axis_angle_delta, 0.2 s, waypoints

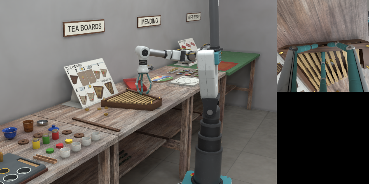R 517 -261 59, 0 0 -100, -46 89 0, 34, tips 0 -27 200, 26 11 200, -12 9 200. Base. Camera -212 1920 687, 32 -91 -26, -94 -33 1

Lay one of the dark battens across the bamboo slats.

position: 0.0 0.0 0.0; gripper: 1.9; thumb: 0.0 0.2 0.0; index: -0.5 0.3 -0.1; middle: -0.1 -0.1 0.0
base: 0.0 0.0 0.0
